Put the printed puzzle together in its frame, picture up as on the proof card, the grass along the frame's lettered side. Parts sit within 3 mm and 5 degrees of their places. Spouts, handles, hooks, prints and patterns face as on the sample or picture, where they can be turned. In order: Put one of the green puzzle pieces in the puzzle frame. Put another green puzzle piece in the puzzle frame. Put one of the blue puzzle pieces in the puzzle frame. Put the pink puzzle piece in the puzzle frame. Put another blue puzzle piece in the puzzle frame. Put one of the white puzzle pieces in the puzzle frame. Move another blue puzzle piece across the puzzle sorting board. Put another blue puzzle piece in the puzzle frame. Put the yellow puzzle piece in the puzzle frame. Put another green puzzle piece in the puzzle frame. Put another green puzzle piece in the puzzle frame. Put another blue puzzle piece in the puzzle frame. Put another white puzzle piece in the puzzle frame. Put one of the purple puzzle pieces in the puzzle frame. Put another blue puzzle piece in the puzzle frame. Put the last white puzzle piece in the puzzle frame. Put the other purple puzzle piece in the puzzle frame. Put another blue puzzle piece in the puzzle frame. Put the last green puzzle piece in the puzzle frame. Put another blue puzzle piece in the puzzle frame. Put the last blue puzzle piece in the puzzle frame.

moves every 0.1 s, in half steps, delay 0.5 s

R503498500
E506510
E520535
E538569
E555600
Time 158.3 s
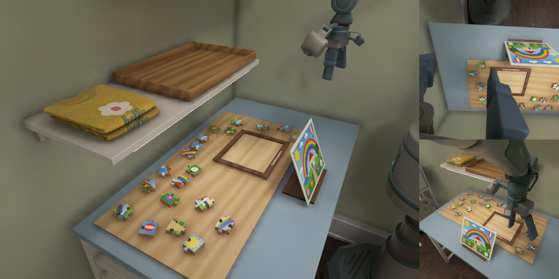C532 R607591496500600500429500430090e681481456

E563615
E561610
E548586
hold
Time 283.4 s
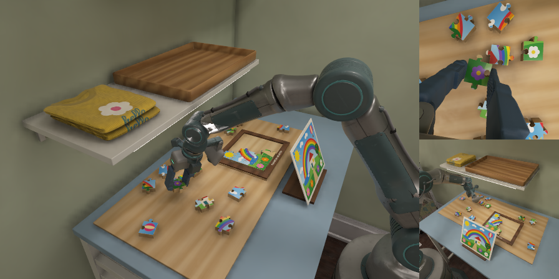C532 R481658436475595517593519531044e572553385

R559488543471580508500
R560490541471580506500
R560492543471580504500
R560492542472582502500
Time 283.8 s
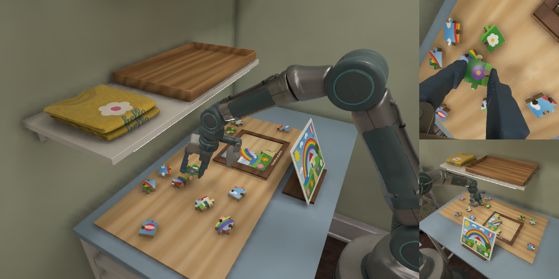C532 R494656445476596512591527470044e578550389

R560492543472582501500
R559494543471582498500
R560494542472580497500
R560494541472580495500
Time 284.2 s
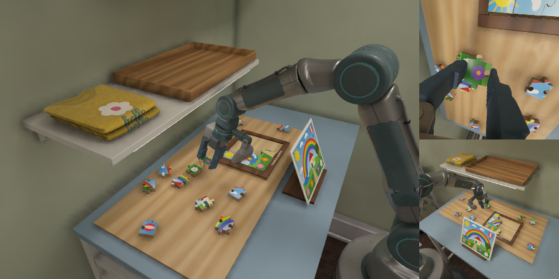C532 R504655453476597507563521425044e584549393

R559494541474582496500
R558496542473582494500
R559498542474582491500
R559498542474582488500
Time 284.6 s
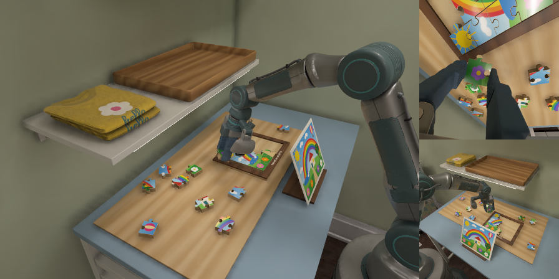C532 R518654463478598499502499400044e588550399

R559500542474582487500
R558500541473582487500
R559502541475582486500
R560502541477580485500
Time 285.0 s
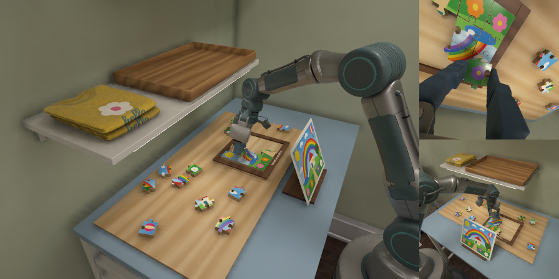C532 R529653471479597493452483414044e592552405

R559506542477580483500
R558508542478580481500
R557510540477580478500
R553512536480574480500
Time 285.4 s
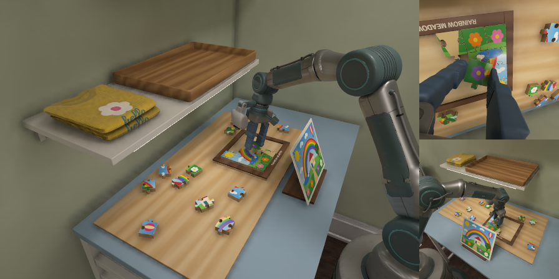C532 R541654480481597485411477460044e595555413

R539514525486554485500
R523512514492532490500
R512506505497514495500
hold
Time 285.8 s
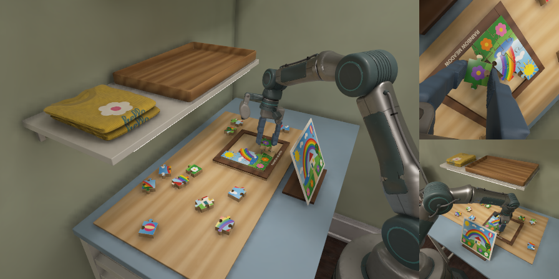C532 R555656490483596478404490526044e598561421

R501496497
hold
hold
hold
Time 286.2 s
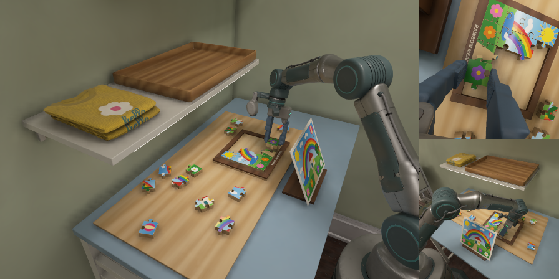C532 R561659495484596475415500552044e600565426

R500498496
R497498495
hold
hold
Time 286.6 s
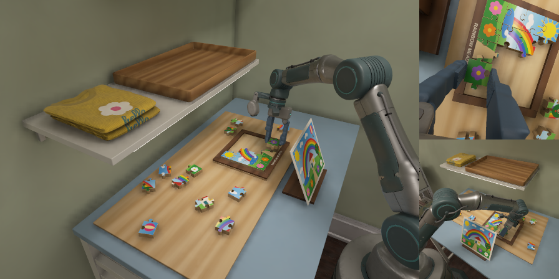C532 R561658495485596475415500552044e600564426

hold
R501506497501502502500
R502512496500504500500
R501512494
R500506496
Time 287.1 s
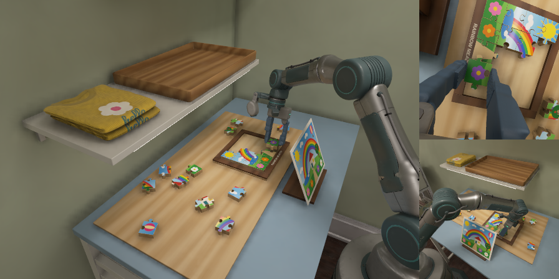C532 R560659494485596475415500552044e600564426

R501502497
hold
R501498502
hold
R497498499
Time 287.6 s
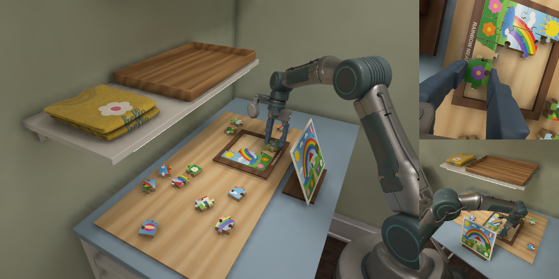C532 R561661494484596475416500554044e600565426

R497498495
R498502497
R501508497
R501512497
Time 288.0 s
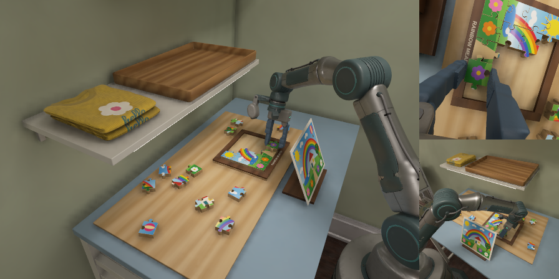C532 R561662495484596475416500554044e600565427

R501510497
R501506497
R501504497
hold
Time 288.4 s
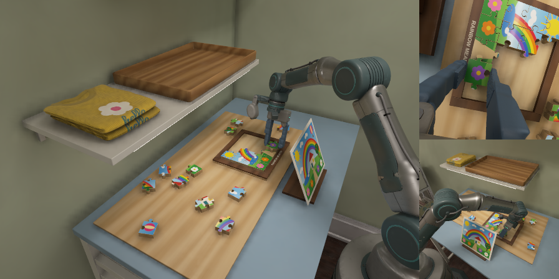C532 R560663494484596475416500554044e599565427

hold
R501498497
hold
R501498497500500500510
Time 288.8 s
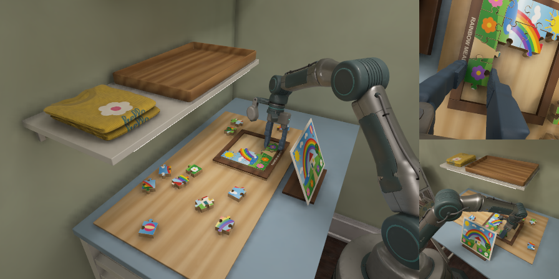C532 R560665494484596475416500554044e599566427

hold
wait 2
R499496498
R498490497
R498482497
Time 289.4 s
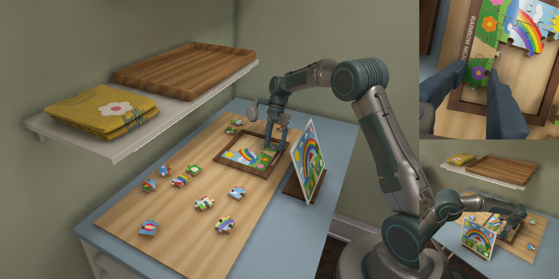C532 R561665494484596475416500554053e599566427

R499472498
R498466497501498502500
R490468492506482506500
R478472488512462511500
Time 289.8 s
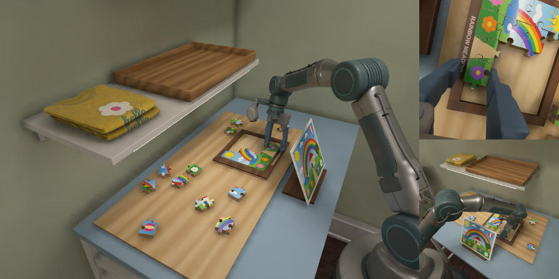C532 R560664494484596475416500554054e599566427

R465478483518440515500
R458480479523428518500
R456484478527422519500
R456484478527420518500
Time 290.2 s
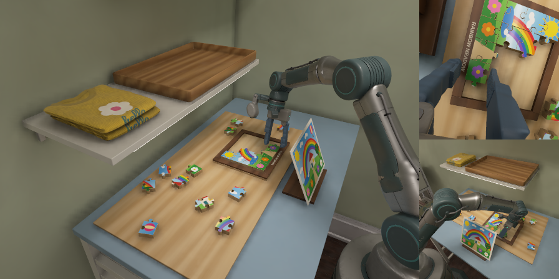C532 R560659494484596476413498550054e599564425

R454488480528418516500
R453488478528418515500
R455490477527418513500
R455490478528420512500
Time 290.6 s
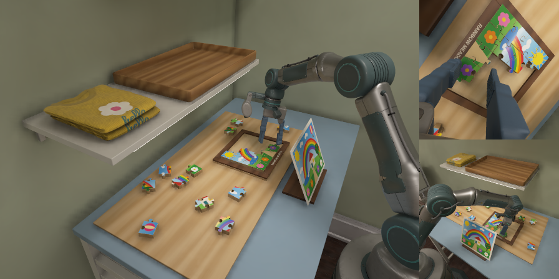C532 R550655490482597484402481495054e597559419

R454492478530420509500
R454492479531418508500
R454496478529418505500
R454496480530420504500
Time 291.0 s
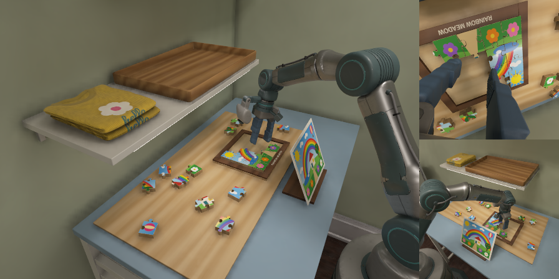C532 R542654487480598491420478444054e595556413

R456496478530420502500
R457496478533420500500
R455498478532418499500
R454500478532420498500
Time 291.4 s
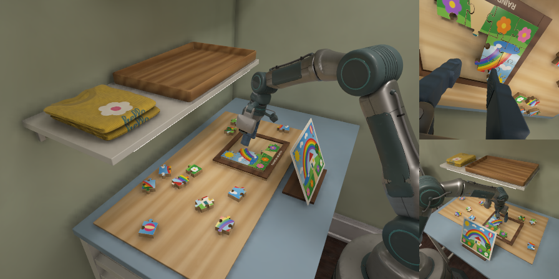C532 R532653483477597500467492406054e593553408

R454500478533420495500
R455502479533420491500
R454502479533420491500
R454504479532422489500
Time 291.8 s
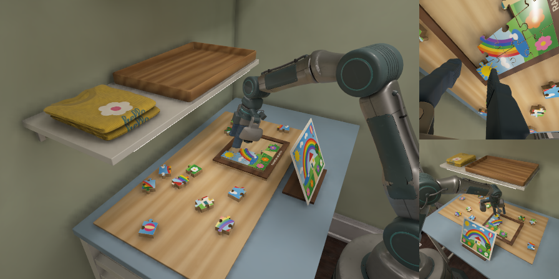C532 R523653479475597508524514404054e590551403

R455504480533422486500
R455506480533422485500
R455506480532422484500
R453506479531422484500
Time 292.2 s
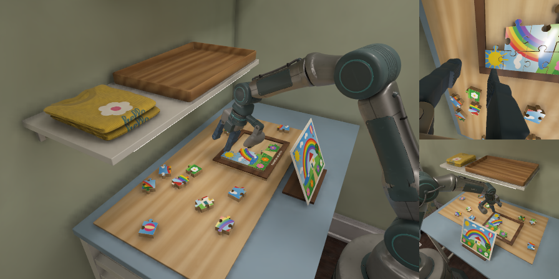C532 R511654474473595517577531445054e586551400

R453506479530422483500
R455510480531424479500
R455512481531426477500
R457512482527430478500
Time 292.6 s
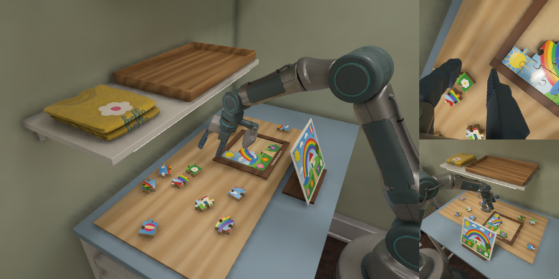C532 R503655471473594523596528495054e582552397

R468512487518448485500
R482510491509470489500
R494504497504486496500
hold
